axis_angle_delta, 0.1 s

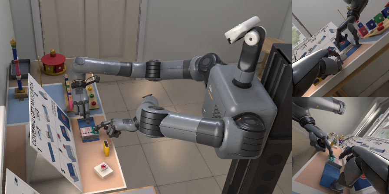R 605 -227 791, -9 42 -90, -5 90 43, 53, tips 16 -2 123, 28 91 125, 6 44 75, -13 40 67. L 500 -155 747, 50 2 -86, -86 -5 -50, 0, tips 35 -77 94, 30 -113 119, 6 -40 64, -13 -38 59. Base. Camera 530 977 1781, -12 -80 -58, -99 9 8

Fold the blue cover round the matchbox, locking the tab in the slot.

right position: 0.1 0.4 0.6; rotation: 0.95 0.32 -0.03 0.6; gripper: 3.8; thumb: 0.2 1.3 0.1; index: 0.0 0.0 0.0; middle: 0.0 0.0 0.1; ring: 0.0 0.1 0.0
left position: -0.1 0.0 -0.8; rotation: 0.27 0.94 -0.19 2.3; index: -0.2 2.1 0.6; middle: 0.0 0.0 0.0; ring: 0.0 0.0 0.0
base: 0.0 0.0 0.0
